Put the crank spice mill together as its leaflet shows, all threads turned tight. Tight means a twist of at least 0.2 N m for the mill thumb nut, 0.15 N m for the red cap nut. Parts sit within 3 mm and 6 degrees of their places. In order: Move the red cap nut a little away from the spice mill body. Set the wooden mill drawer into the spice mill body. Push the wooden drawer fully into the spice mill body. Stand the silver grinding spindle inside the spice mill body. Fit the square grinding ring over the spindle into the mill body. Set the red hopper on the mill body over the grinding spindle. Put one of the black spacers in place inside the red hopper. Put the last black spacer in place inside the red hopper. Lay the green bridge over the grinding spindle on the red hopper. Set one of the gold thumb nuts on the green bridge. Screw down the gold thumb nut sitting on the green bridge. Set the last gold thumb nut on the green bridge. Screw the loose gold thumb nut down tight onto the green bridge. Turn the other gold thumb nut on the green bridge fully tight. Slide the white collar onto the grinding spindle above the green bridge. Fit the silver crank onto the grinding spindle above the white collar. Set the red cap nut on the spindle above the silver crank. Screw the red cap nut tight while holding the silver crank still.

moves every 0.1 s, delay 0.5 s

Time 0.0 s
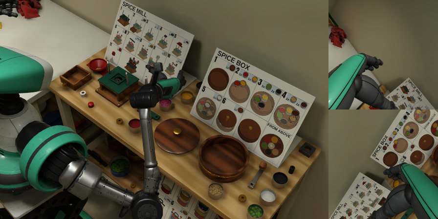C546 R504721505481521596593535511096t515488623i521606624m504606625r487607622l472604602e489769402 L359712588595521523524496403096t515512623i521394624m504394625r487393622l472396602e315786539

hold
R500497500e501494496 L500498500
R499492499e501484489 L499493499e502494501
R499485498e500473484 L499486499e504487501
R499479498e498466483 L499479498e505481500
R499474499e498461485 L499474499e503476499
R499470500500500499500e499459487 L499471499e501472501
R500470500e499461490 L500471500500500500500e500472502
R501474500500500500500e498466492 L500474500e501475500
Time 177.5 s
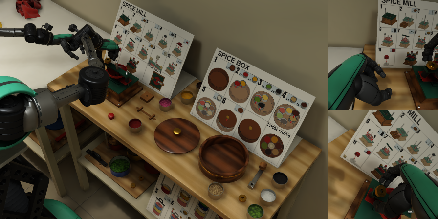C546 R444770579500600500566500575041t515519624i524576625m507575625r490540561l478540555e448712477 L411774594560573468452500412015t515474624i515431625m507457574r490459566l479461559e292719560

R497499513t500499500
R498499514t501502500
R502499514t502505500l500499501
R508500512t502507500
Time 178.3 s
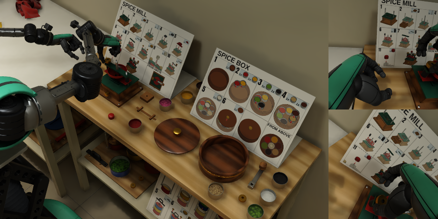C546 R444769586500600500566501575048t515512624i523575625m506575625r490540566l479540559e441711483 L411774594560573468452501412015t515474624i515431625m507457574r490459566l479461559e292719560

R514501487t490506499
R509501484t488502500
R501501483t487495500
R493502485t491490501
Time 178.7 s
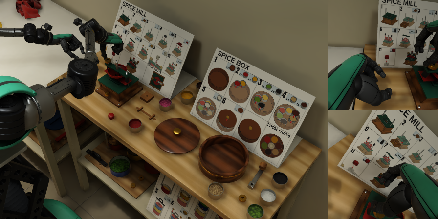C546 R447769588499600500566500575043t522517625i523575625m506575625r490540566l478539560e439710484 L410774594560573468452500412015t515474624i515431625m507457574r490459566l479461559e292719560

R487501490t494488501
R485500497t499490501
R486500503t502493501
R489500508t504496501
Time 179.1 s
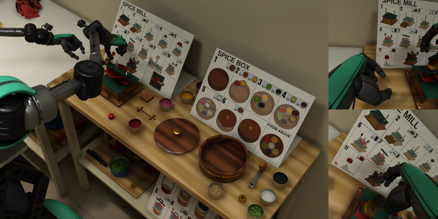C546 R452769584500600500567500575030t516530623i523575625m506575625r490540566l478539560e444709481 L411774594560573468452500412015t515474624i515431625m507457574r490459566l479461559e292720560

R493500510t505499501
R498499512t505502500
R503499513t505504500
R508499511t503506500
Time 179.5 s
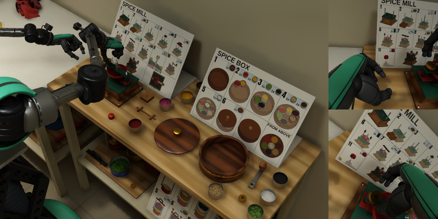C546 R447769581500600500566500575043t509517624i523575625m506575625r490540566l478539560e447711478 L411774594560573468452500412015t515474624i515431625m507457574r490459566l479461559e292720560

R512500507t501508500
R515500502t499509499
R516500498t497510499
R515501492t494508499
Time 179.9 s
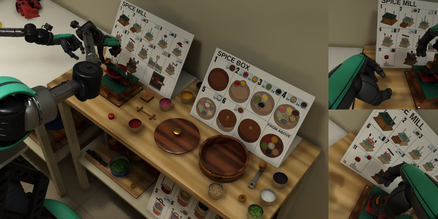C546 R445770586500600500566500575049t515512625i523575625m506575625r490540566l478539560e441710483 L411774594560573468452500412015t515474624i515431625m507457574r490459566l479461559e292720560

R513501487t491508499
R510501483t489506499
R506501482t487500500
R497502483t484492501
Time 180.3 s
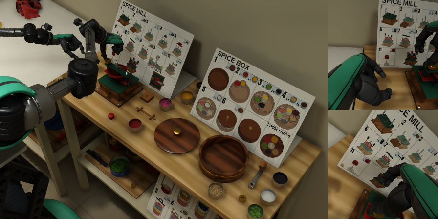C546 R448769588499600500566500575045t523515625i523575625m506575625r490540566l478539560e439710484 L410774594560573468452500412015t515474624i515431625m507457574r490459566l479461559e292720560

R489503487t485486502e509500493
R484502494t489483502
R484500501t496485501
R489500503t504494501
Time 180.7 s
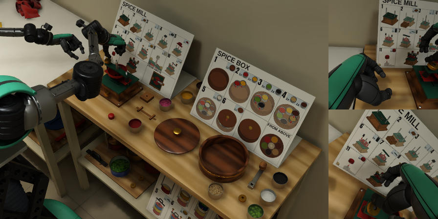C546 R451769584500600501567500575027t522533622i523575625m506575625r490540566l478539560e445710480 L411775594560573467452500412015t515474624i515431625m507457574r490459566l479461559e292720560

Rt508500501
hold
Rt504503500
Rt503503500
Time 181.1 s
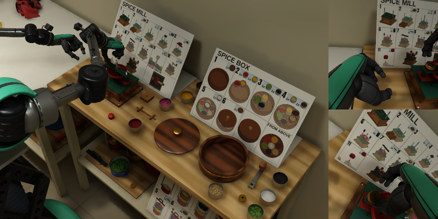C546 R446770581500600500566500575043t506518623i523575625m506575625r490540566l478539560e446711479 L411774593560573468452500412015t515474624i515431625m507457574r490459566l479461559e292720560

Rt503504500
R499499502
R497498506t502504500
R495496510
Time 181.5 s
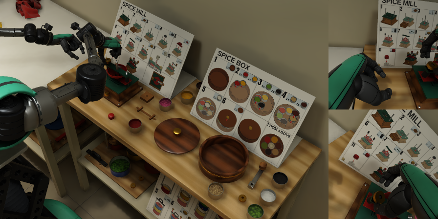C546 R445770581500600500566500575044t513516624i523575625m506575625r490540566l478539560e446711479 L411774594560573468452500412015t515474624i515431625m507457574r490459566l479461559e292720560

R497497513
R502498514t503506499
R507499512t502507499
R512499508t500508499
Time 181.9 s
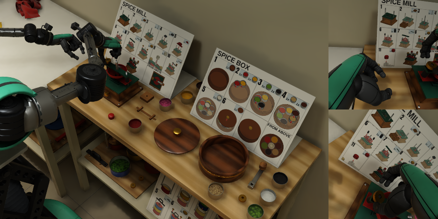C546 R445770582500600500566500575044t514516625i523575625m506575625r490540566l478539560e445711480 L411774594560573468452500412015t515474624i515431625m507457574r490459566l479461559e292720560

R515500502t498507499
R515500497
R514500492t494503499
R511500487t490501500
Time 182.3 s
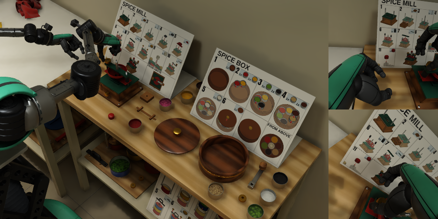C546 R445769587500600500566500575044t518517624i523575625m506575625r490540566l478539560e440710484 L410774594560573468452500412015t515474624i515431625m507457574r490459566l479461559e292720560

R505500484t489496500
R498501484t491492501
R491501487t492488502
R487500491t496487502
